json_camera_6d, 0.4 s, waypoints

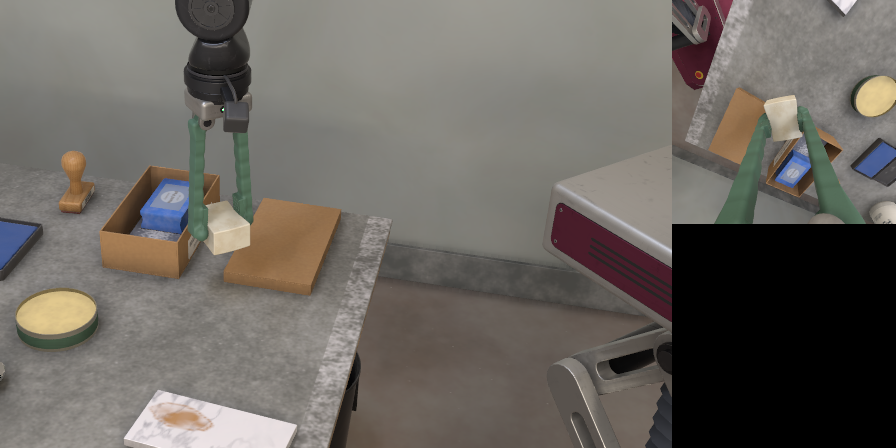R -130 -6 1124, -4 85 52, -85 24 -47, 37. Camera 689, 5 -85 -52
{"arm": {"position": [-0.130, -0.006, 1.124], "rotation": [0.523, 0.463, -0.716, -0.851, 0.242, -0.466], "gripper": 0.037}}

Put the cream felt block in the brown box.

{"arm": {"position": [-0.166, -0.021, 1.147], "rotation": [0.241, 0.515, -0.822, -0.970, 0.088, -0.228], "gripper": 0.034}}
